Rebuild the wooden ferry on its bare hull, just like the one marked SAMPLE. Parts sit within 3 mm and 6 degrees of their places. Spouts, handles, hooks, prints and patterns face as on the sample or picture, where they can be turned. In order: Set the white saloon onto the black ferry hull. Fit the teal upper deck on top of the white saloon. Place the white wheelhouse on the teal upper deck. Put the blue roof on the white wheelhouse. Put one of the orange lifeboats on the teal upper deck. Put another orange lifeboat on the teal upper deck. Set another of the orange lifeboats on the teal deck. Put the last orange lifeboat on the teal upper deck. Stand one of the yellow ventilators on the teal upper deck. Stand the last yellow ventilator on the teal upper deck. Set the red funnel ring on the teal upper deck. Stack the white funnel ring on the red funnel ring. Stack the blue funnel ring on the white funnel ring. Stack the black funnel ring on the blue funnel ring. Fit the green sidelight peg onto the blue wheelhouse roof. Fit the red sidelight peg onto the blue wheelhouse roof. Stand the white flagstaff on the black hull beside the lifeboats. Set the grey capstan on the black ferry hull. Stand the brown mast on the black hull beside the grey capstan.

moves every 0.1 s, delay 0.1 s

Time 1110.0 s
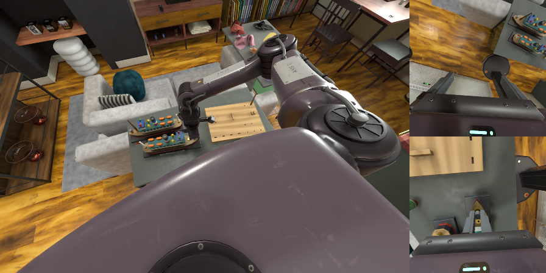C565 R485665328500600499519499402011e551563341 L378562249500600500586500551110e410489179 E469565

R501504499
R502506499
R501506499
R501505499
R501504499
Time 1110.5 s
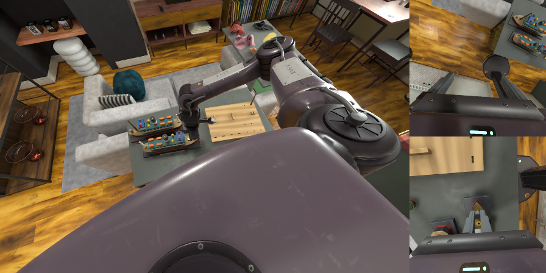C565 R485667328500600499519499402011e550564341 L378562249500600500586500551110e410489179 E469565

R501504499
hold
hold
R501502499
R501500499500500501510
R501500499500500501508
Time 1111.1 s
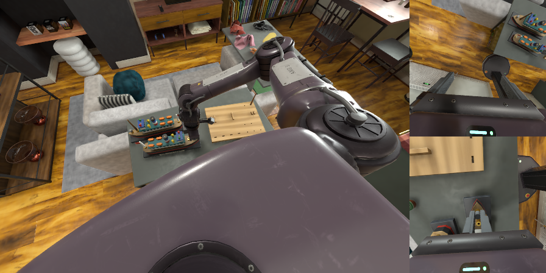C565 R485667329500600500519500402011e550564341 L378562249500600500586500551110e410489180 E469565

hold
hold
hold
R501499500
hold
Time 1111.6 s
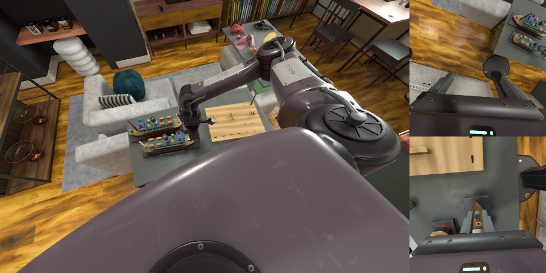C565 R485667328499600500519500402019e551564341 L378562249500600500586500551110e411489179 E469565

hold
hold
R501493499
R502487500500500500503
R505485502
R509486505
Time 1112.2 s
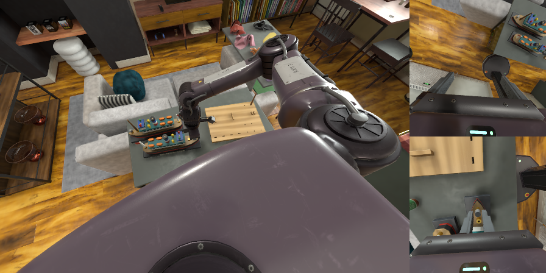C565 R486664328499600500519500402019e551563341 L379562249500600500586500551110e411489179 E469565

R516487511
R525489517
R534492523e531486496
R541493528
R547493533
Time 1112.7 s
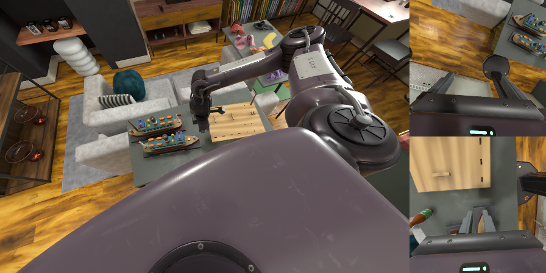C565 R498658337499600500519500402022e563557340 L378562249500600500586500551110e410489179 E469565

R551493535
R552493536
R551493537
R550493536501500499500
R551493536e519491488
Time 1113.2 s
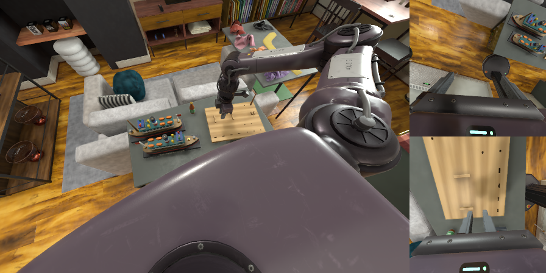C565 R525654357499600500519500402022e585552331 L378562249500600500586500551110e410489179 E469565

R551492536e515492490
R550492536
R551493535
R550494535
R547496533
